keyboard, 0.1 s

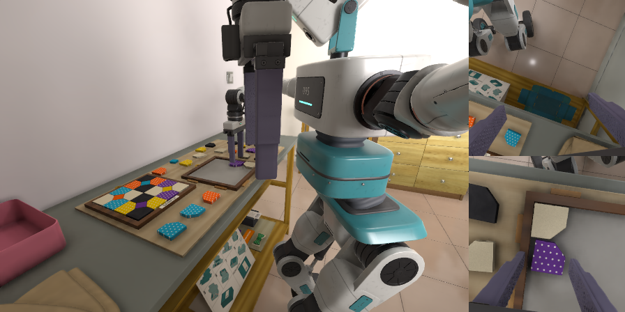R -2 326 878, 0 100 0, -47 0 -88, 68. L 31 99 292, 0 100 0, 3 0 -100, 128. Base. Camera 1180, -1 34 94, 100 4 0

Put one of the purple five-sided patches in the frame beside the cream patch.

R> d6 r1 w11 i3 l1
